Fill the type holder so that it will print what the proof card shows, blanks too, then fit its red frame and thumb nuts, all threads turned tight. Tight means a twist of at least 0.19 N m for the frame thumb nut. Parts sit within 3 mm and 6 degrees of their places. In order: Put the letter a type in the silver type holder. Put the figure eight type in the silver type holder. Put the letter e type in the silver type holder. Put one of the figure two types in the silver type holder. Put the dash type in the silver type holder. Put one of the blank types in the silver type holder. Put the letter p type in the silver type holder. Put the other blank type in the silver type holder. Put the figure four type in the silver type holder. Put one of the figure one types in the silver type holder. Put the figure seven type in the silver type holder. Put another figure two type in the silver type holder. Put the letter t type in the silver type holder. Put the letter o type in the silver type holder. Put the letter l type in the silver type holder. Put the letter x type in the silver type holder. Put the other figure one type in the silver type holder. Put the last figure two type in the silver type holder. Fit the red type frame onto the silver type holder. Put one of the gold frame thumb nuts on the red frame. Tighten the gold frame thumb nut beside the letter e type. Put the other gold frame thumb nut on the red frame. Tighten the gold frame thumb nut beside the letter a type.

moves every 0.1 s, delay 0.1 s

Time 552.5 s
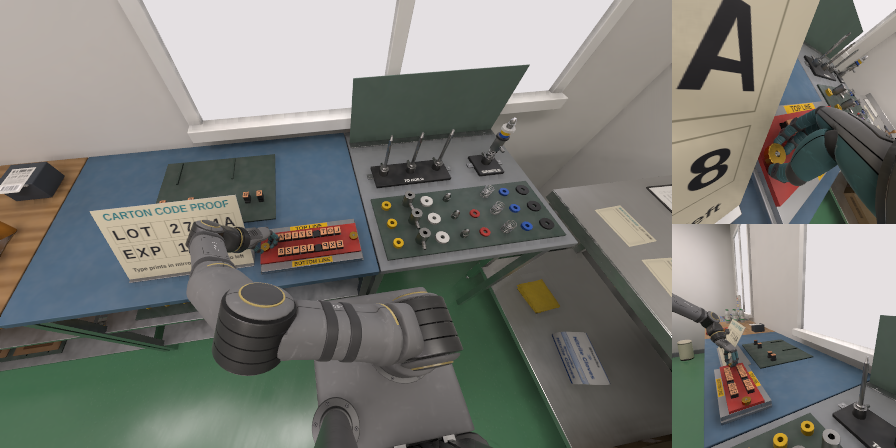C557 R447665339500600500580500561020t507522604i519555605m503554604e474582268 E491557

Rt506493501i499508501m501504501
Rt503498501i499508501m501503501
R501502501499499500500t501501500i499508501
R500500502499493500500
R500499503499484500500m500502501
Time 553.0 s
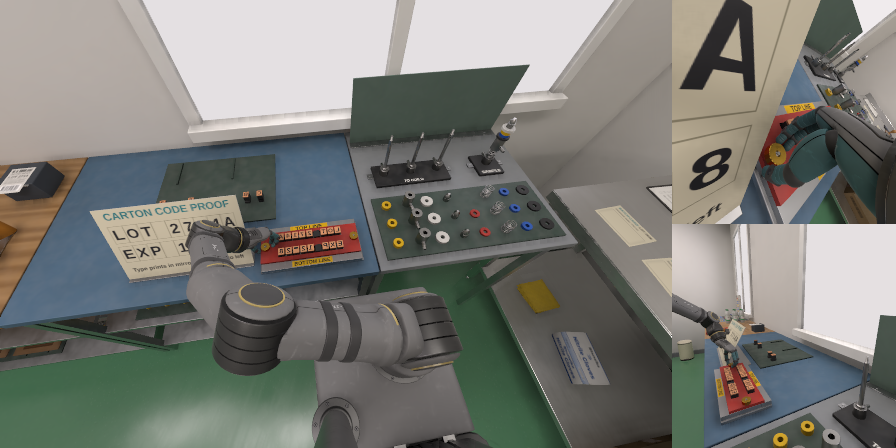C557 R447665339500600501580500561032t513516605i518560605m504560605e474582268 E491557

R499497502500474500500
R500496501500465500500m500501500
R500496500500460500500i500501500
R500497500500458500500i500497500
R500499500500457500500i501496500
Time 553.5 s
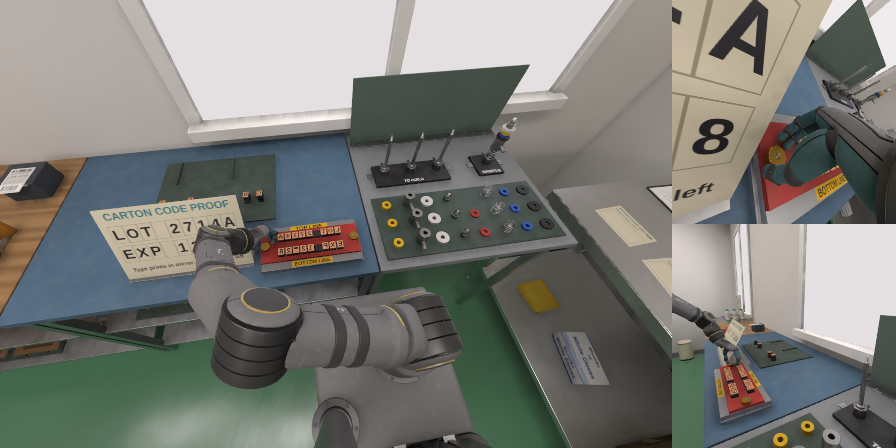C557 R447664339500600500556500583034t513517604i517566606m504561605e477576264 E491557

R500501499500458500500
R501503499500463500500
R501504499500470501500
R500503500500481501500
hold
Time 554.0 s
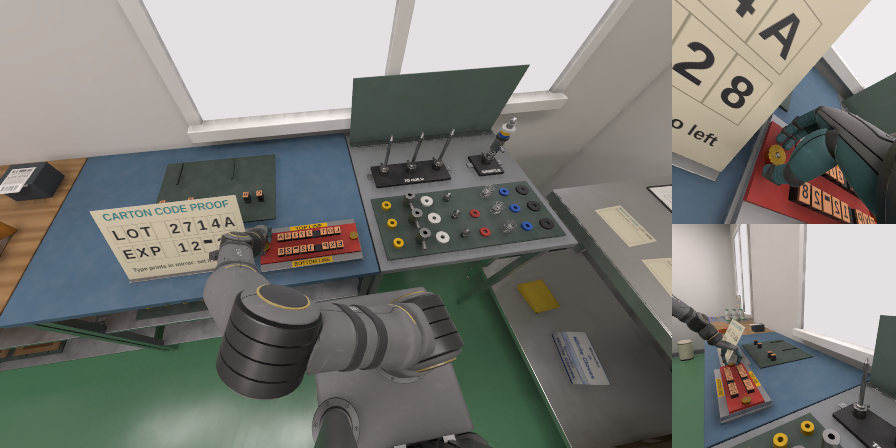C557 R446665339500600500507500600032t513517604i518562606m504562605e483568263 E491557

Ri500499499
hold
hold
hold
R503501501t500504500i500499500m500499500
R504502501t501514497i499492499m500495499
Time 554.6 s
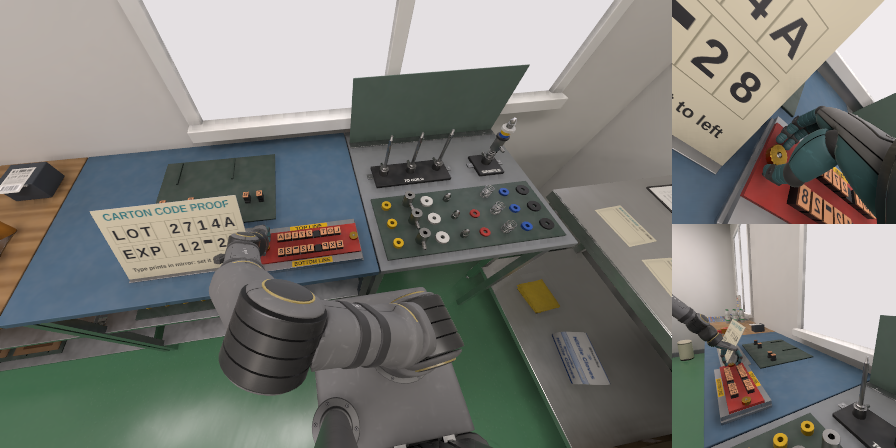C557 R446665339500600500498500600031t512518604i518561605m504562605e484567264 E491557

Rt502525492i499485496m500491497
Rt504532486i499479493m500488496
Rt503529488
R502501503500502500500t504529487i499481493m500493498
R502501503500508500500
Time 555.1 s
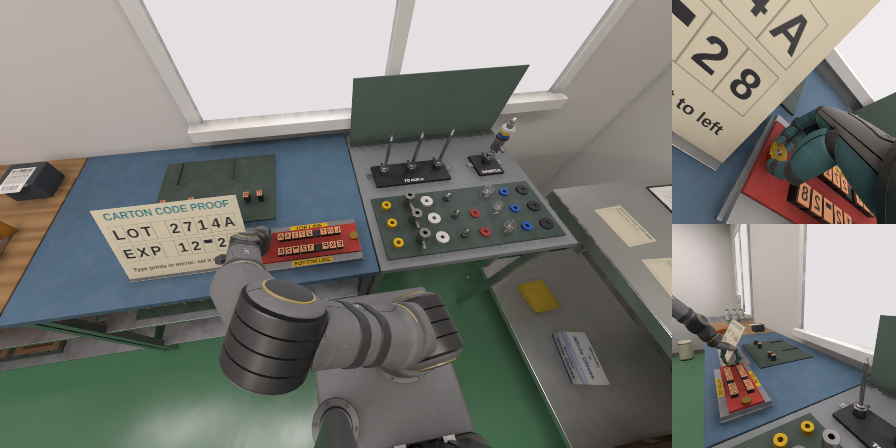C557 R447665339500600500498500600017t512525603i518555604m503554603e484567264 E491557

R502501502500515500500
R503501502500521499500t505529487
R503501502500525499500
R503501502500527499500
R504501502500526500500
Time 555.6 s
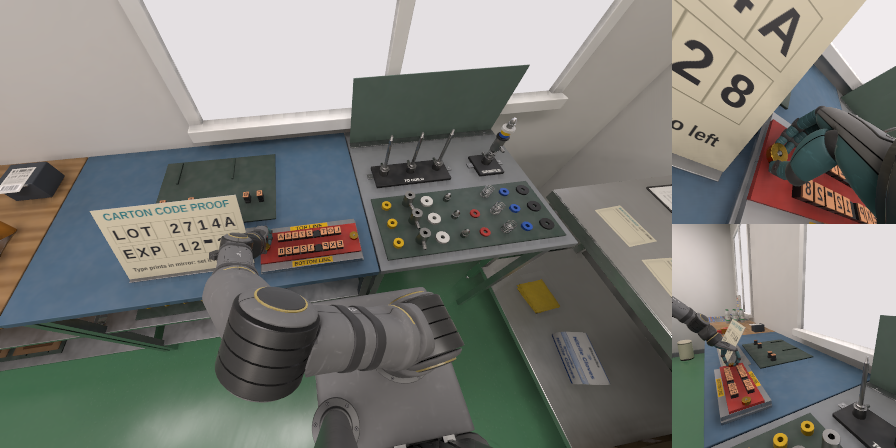C557 R446665339500600500517500599017t508525603i516555604m503555604e482569263 E491557

R504501502500520500500t510529487m500492497
hold
hold
hold
Rt511530487i500484494
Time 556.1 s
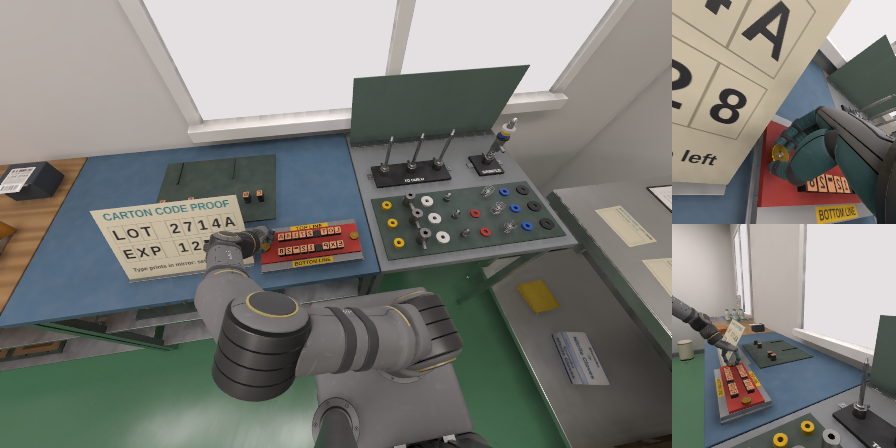C557 R446665339499600500536500593017t509525603i517553604m503555604e480573263 E491557

hold
Rt508523491i500488496m500493498
Rt502508498i499496499m500498499
Rt499499500i499500500m500501500
Rt499499500i499501500
Rt499499500i499502500m500502500
Rt499499500i499502500m500503500
Rt498497499i499503499m500504500
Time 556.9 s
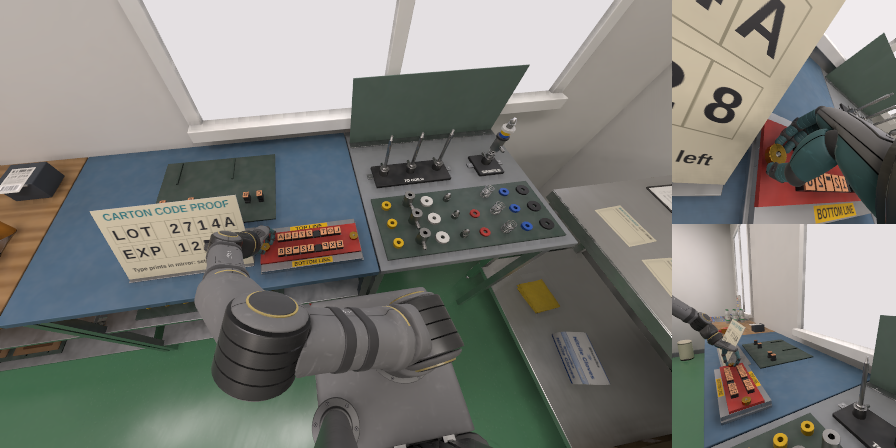C557 R447665339500600500537500593023t510522604i517556604m503557604e480573263 E491557

Rm500501500
R502501500500500500500
R500499501500494500500t498498500i500499500
R498498501500487500500t498498500
R498497501500478500500
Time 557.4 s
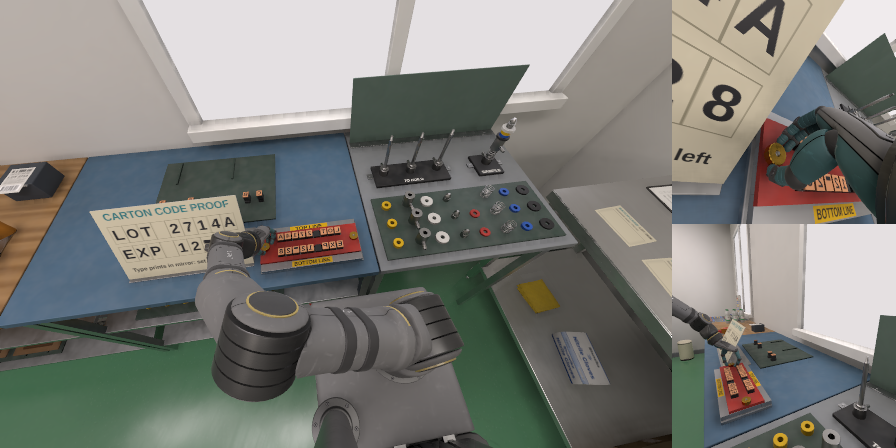C557 R447665339500600500535500594027t509519603i516558604m503559604e480573263 E491557

R499497501500472500500t501498501i500500501m500501501
R500499500500473500500t503499501i501502501
R501501500500477500500t504500501i501503501m500502501
R501502500500485500500
Rt502500501
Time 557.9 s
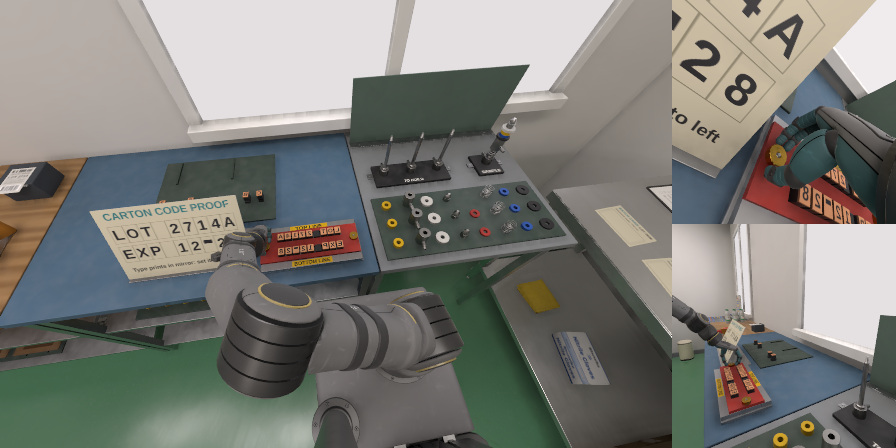C557 R446665339500600500503500600030t511517604i517559605m503560605e483568263 E491557

Ri500501500m501501500
hold
hold
R503501501t501501500i500499500m500499500
R504502501t501506499i500498500
R505502501t502516496i500491498m500495499
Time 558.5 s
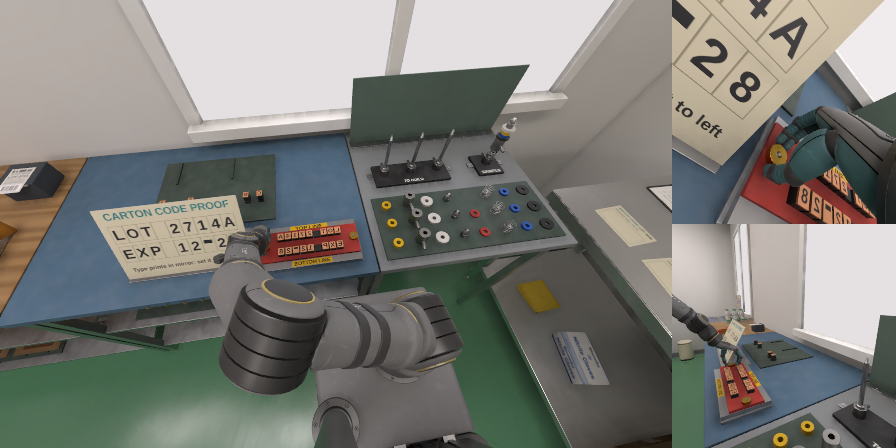C557 R446665339500600500498500600030t512518604i517560605m504561605e484567264 E491557

R504502501500500500500t502528490i500484495m500491497
Rt503532486i500480493m500489496
Rt503529488m500492497
Rt504529487i499481493m500494498
R501501503500502500500i498481493
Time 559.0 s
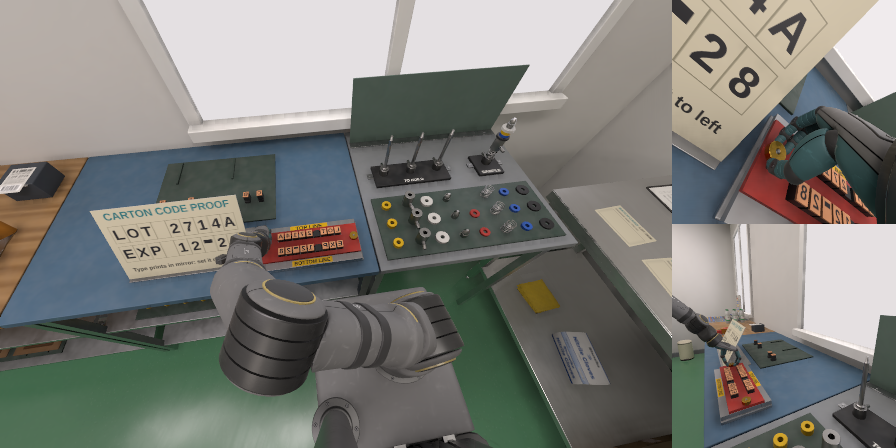C557 R447665339500600500498500600017t513525603i519555604m503553603e484567264 E491557

R501501503500508500500
R501501502500515500500t504529487
R501501502500521500500
R502501502500525500500
R502501502500526500500
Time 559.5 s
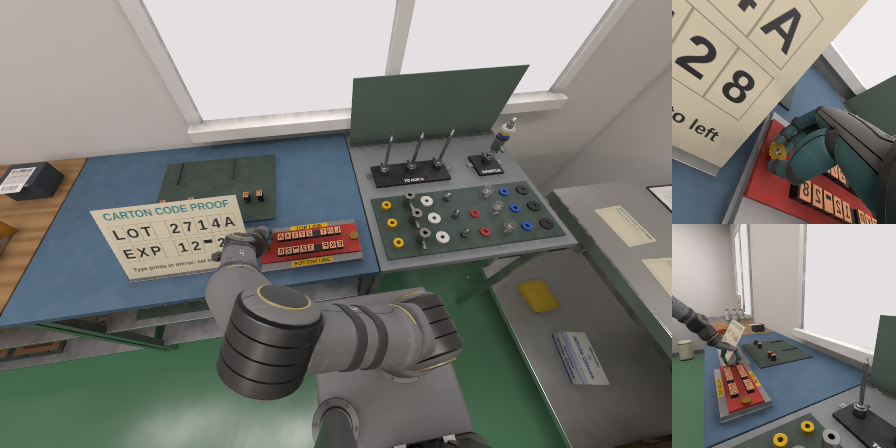C557 R447665339500600500512500599017t510525603i519555604m503554603e483568263 E491557

R502501502500525500500t508530487m500493498
R503501502500519500500
R503501501t512529487
hold
hold
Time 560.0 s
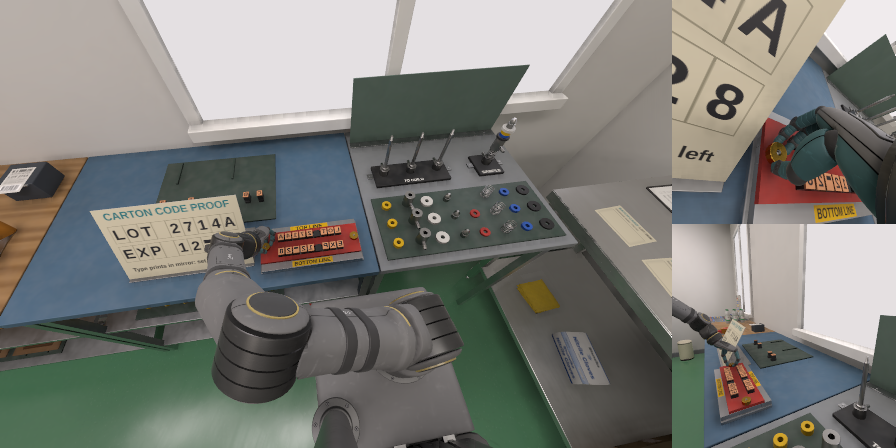C557 R447665339499600500535500594015t507526603i520554604m503553604e480573262 E491557

R503501502
Rt515528487
R503501502500503499500
R503501502500508500500
R503501502500514500500
R503501502500514500500t516528487m501495498
hold
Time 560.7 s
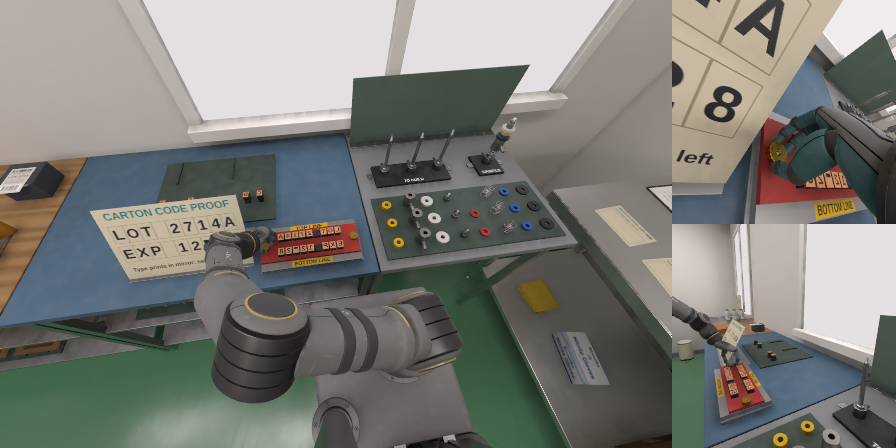C557 R447665339499600500540500592015t507526603i520554604m503553604e479574262 E491557

Rt515528487
Rt512527487
Rt512528487
hold
R504501501500503500500
R504501501500507500500
R504501501500511500500
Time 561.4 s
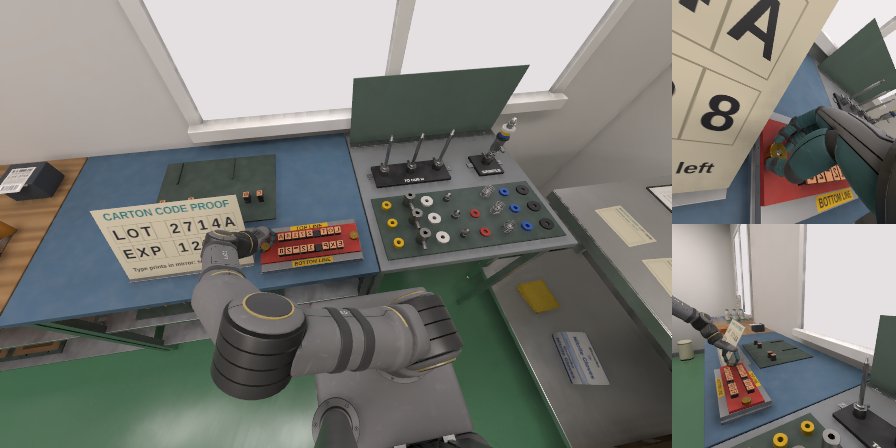C557 R447665339500600500547500588016t513525604i520554604m503554604e479575263 E491557

R504501501500511499500
hold
Rt511529486i497481492m501492497
hold
hold
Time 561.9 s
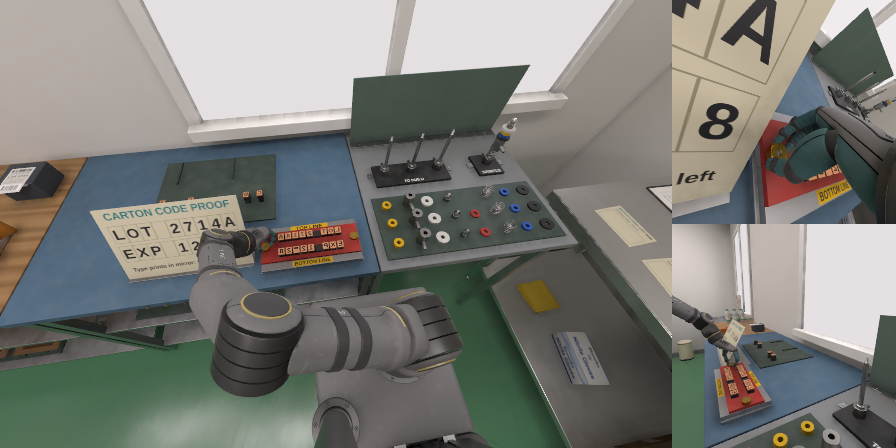C557 R447665338500600500554500584016t514525604i521554604m503555604e478576263 E491557

hold
R504501501500507500500
R504501501500511500500
R504501501500511500500
hold
hold
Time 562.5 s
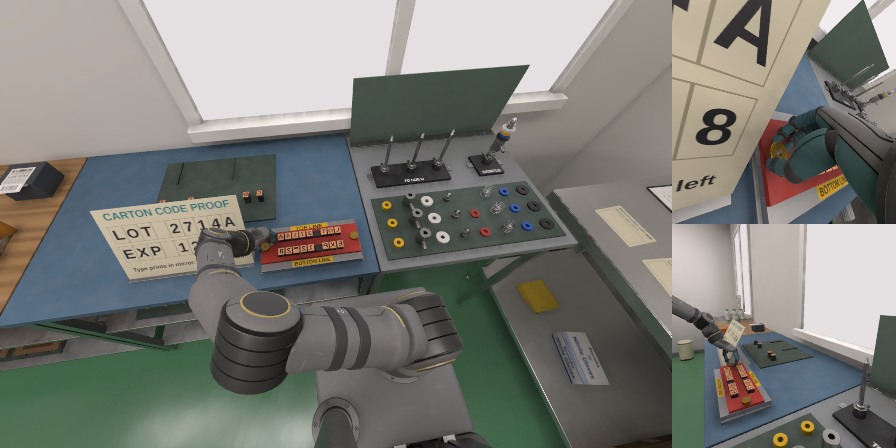C557 R447665338499600500560500580016t513525604i522553604m504555604e477577264 E491557

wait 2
Rt507515495i496489496m500496498
Rt501500500i500499500m500499500
Rt500499500i500501500m500501500
Rt501499500i500502500m500502500
Rt501499500i500502500m500503500
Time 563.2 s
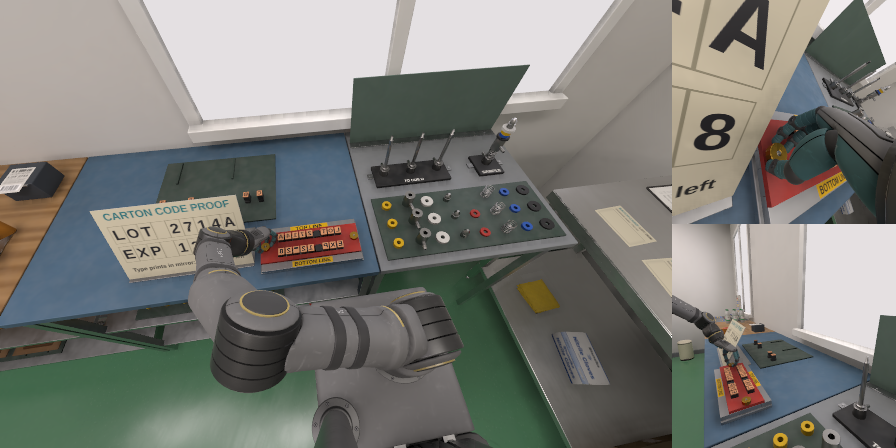C557 R447665339500600500562500579019t512523604i523554604m504555604e477578264 E491557

Rt500499500i500502500m500504500
R501501501t500494500i499507501m500505501
Rt499493500i497507501
Rt499492501i497504501
Rt499496501i498503501m500502501
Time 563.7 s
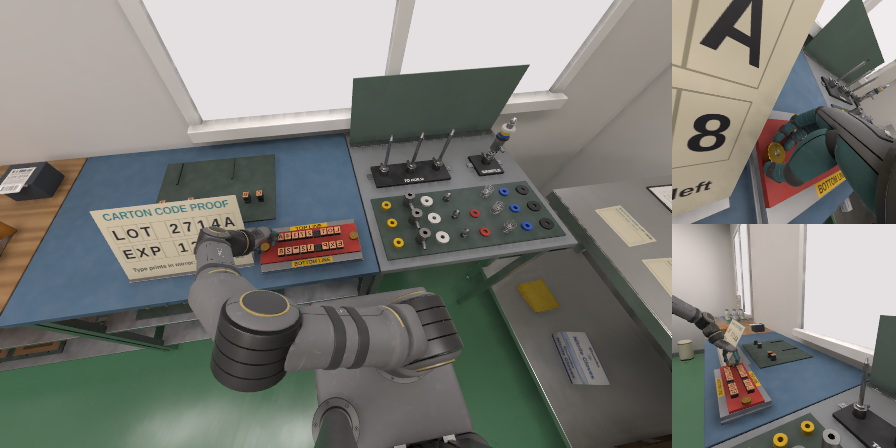C557 R447665339500600500562500578029t513519604i521559605m504560605e476578264 E491557

Rt500500501i498502500
Rt500502500i497503500m499502500
R501496500m499502500
R501489501t500502499
R502478501
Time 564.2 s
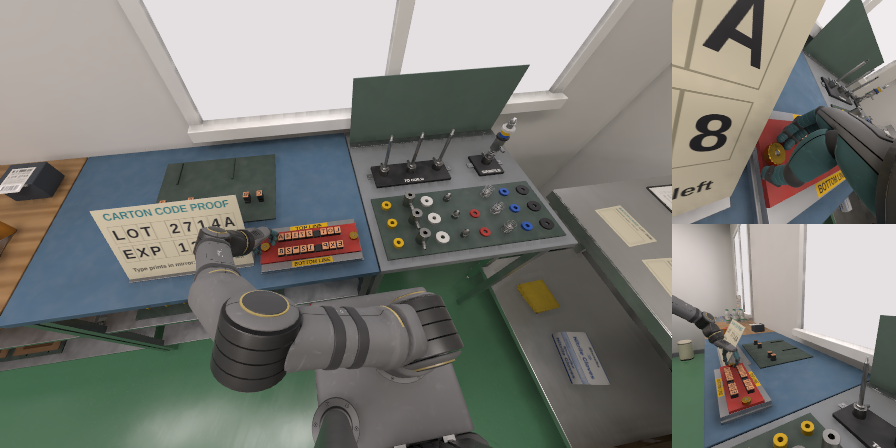C557 R447665338500600500562500578034t513516605i517563605m503562605e476578264 E491557

R502469501t500501500i501499500
R506465500500498500500t500494500i501505500m500506500
R514466499500494500500t500488500i501511500m500511500
R525463498500489500500t500487500i500512500m501512500
R537456497500483500500
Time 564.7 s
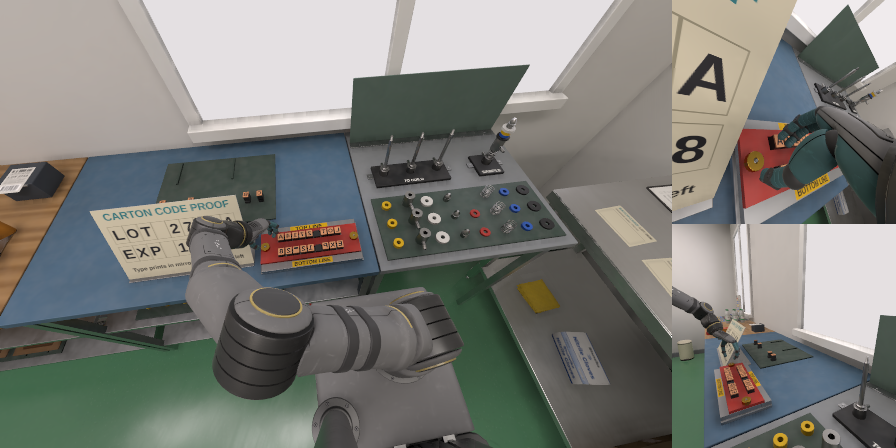C557 R449653338500600500560500580047t513510604i518570605m503570605e480572263 E491557

R541455497500481500500
R539461497499483499500
R529474498499488499500
R517486499499493499500
hold
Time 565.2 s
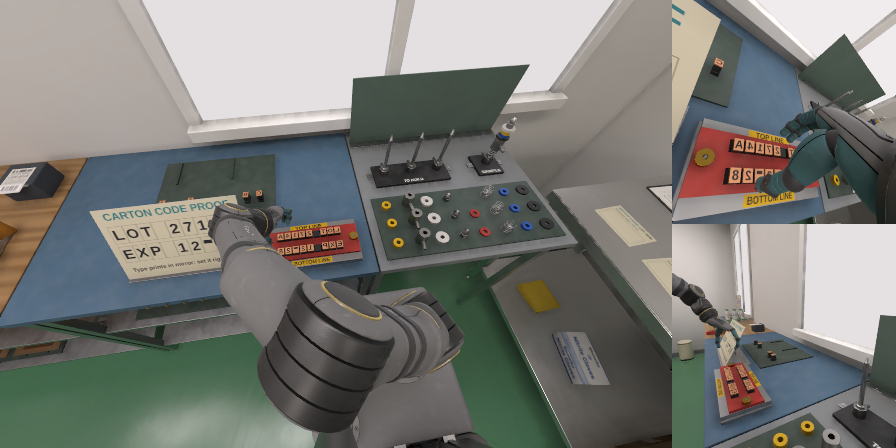C557 R462639337500600500542500591060t513503604i518575605m504575605e497555259 E491557

hold
hold
R501499501
hold
hold
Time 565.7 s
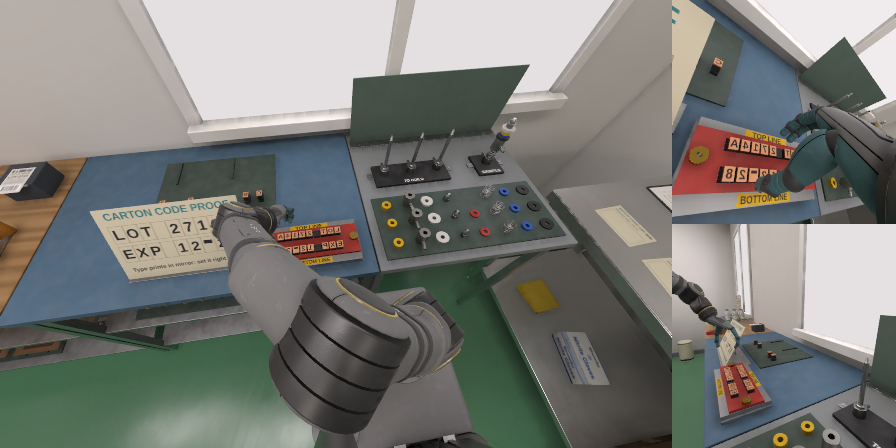C557 R463638337500600500541500591060t513503604i518575605m504575605e500554259 E491557

hold
hold
hold
hold
hold
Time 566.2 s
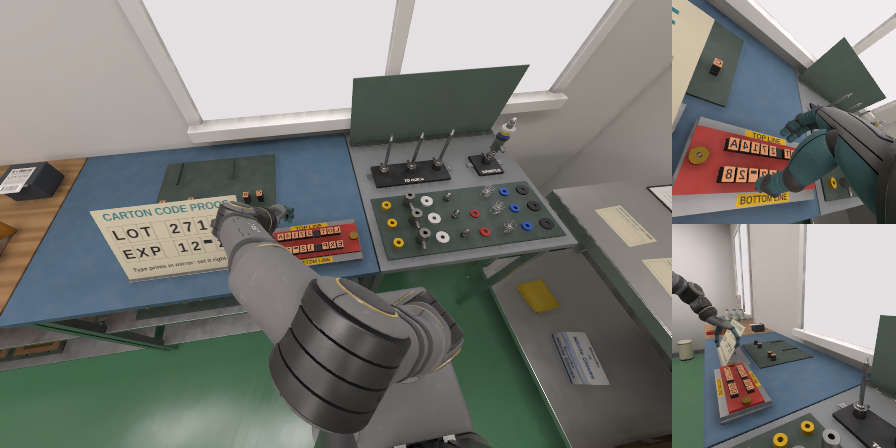C557 R463638337500600500541500591060t513503604i518575605m504575605e500554259 E491557

done
